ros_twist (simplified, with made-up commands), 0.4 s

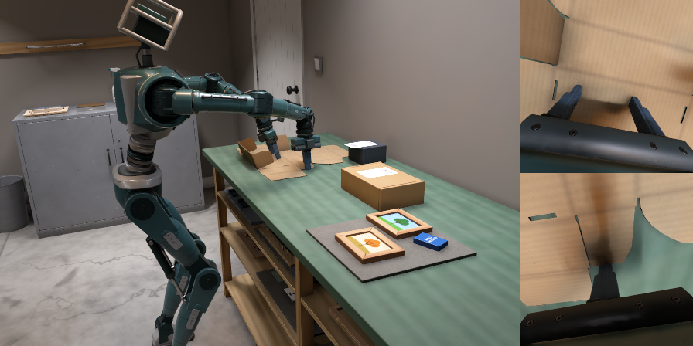R 587 -152 13, 0 -14 -99, 100 4 0, 0. L 539 83 17, 29 -2 -96, -6 -100 0, 80. Base. Camera -166 -1751 560, 31 90 -30, 94 -34 -5

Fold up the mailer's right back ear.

right_twist: {linear: {x: -0.006, y: 0.003, z: 0.021}, angular: {x: 0.01, y: -0.47, z: -0.09}}
right_gripper: {position: 0.000}
left_twist: {linear: {x: -0.002, y: 0.000, z: 0.000}, angular: {x: 0.00, y: 0.00, z: 0.00}}
left_gripper: {position: 0.080}
cmd_vel: {linear: {x: 0.000, y: 0.000}, angular: {z: 0.000}}
